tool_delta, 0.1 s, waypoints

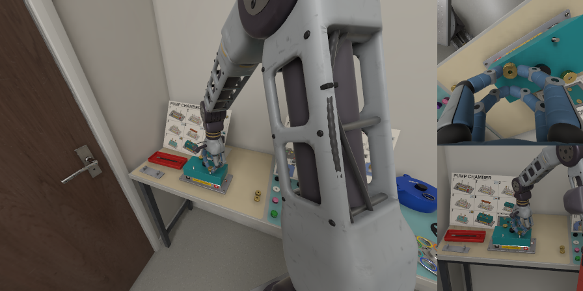R -20 428 495, 0 100 0, -63 0 78, 19, tips 18 -17 146, 18 18 146, -18 5 142, -18 -6 142. Base. Head -18 33. Camera 541, 0 54 84, 100 0 0

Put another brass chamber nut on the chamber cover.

R503500505500500500485t500517493i500475489m500489495r500512494 B500500500 E501500
